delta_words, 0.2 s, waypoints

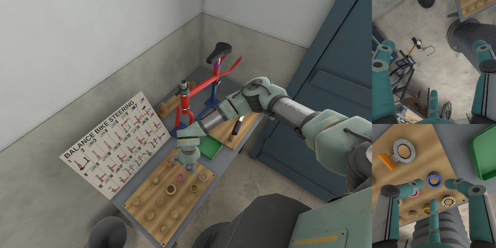R -12 829 347, 0 100 0, 99 0 -15, 45, tips 0 -30 147, 26 16 146, -27 16 147. L -306 303 -158, 0 100 0, 57 0 82, 142, tips 0 82 147, 71 -41 147, -71 -41 147. Base. Camera 897, -3 82 57, 100 3 0

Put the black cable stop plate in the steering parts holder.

R up 3 tipaway 0 open 1t500500500i500500500m500500500 L right 0 tipaway 0 B500500500
